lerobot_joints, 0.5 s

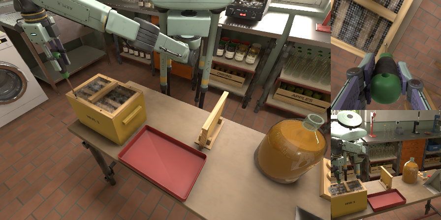R joints 24 122 82 52 67 116 5, 559 -465 371, -1 1 -100, 100 3 -1, 31. Torso joints 601. Base. Camera 1078 -5 686, -70 -9 -71, -12 99 -1
{"j1.pos": 23.7, "j2.pos": 122.0, "j3.pos": 82.0, "j4.pos": 52.0, "j5.pos": 67.1, "j6.pos": 115.7, "j7.pos": 5.3, "grip.pos": 26, "t1.pos": 600.8, "forward.pos": 0.0, "left.pos": 0.0, "turn_left.pos": 0.0}

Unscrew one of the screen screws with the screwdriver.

{"j1.pos": 24.0, "j2.pos": 121.6, "j3.pos": 81.3, "j4.pos": 51.8, "j5.pos": 68.7, "j6.pos": 115.9, "j7.pos": 70.6, "grip.pos": 12, "t1.pos": 601.0, "forward.pos": 0.0, "left.pos": 0.1, "turn_left.pos": 0.0}
